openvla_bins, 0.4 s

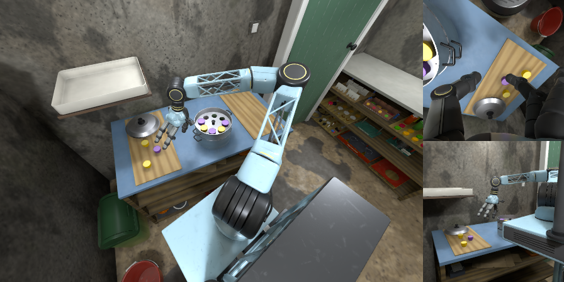R -183 -44 921, -12 64 76, -63 54 -56, 52, tips 0 -39 176, 30 124 157, 0 37 178, -30 124 157. Camera 925, 0 -61 -80

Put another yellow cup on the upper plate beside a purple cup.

74 176 114 128 137 140 88 128 128 128 128 128 128 128 128 128 128 128 128
